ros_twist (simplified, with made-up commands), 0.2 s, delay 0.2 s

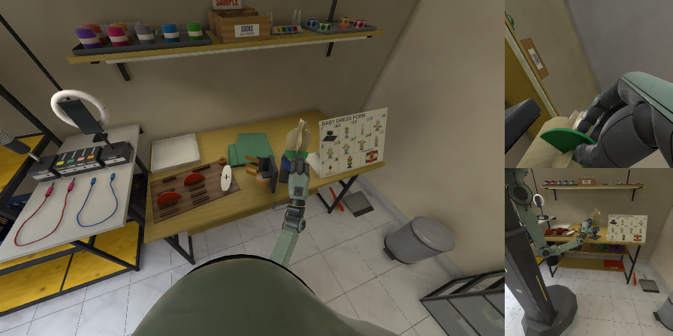R 581 -304 1012, 92 -38 10, -7 10 99, 14, tips 19 40 148, 30 72 150, 6 72 149, -14 50 75. Base. Head -11 48. Camera 108 -15 1543, 66 -13 -74, -19 -98 0

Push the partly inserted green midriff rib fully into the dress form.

twist: {linear: {x: -0.106, y: 0.053, z: 0.022}, angular: {x: -0.18, y: 0.46, z: 0.04}}
gripper: {position: 0.014}
thumb: {thumb_x: 0.000, thumb_y: 0.000, thumb_z: 0.000}
index: {index_x: 0.000, index_y: 0.000, index_z: 0.000}
middle: {middle_x: 0.000, middle_y: 0.000, middle_z: 0.000}
ring: {ring_x: 0.000, ring_y: -0.002, ring_z: 0.006}
cmd_vel: {linear: {x: 0.000, y: 0.000}, angular: {z: 0.00}}
head: {pan: 0.00, tilt: 0.00}
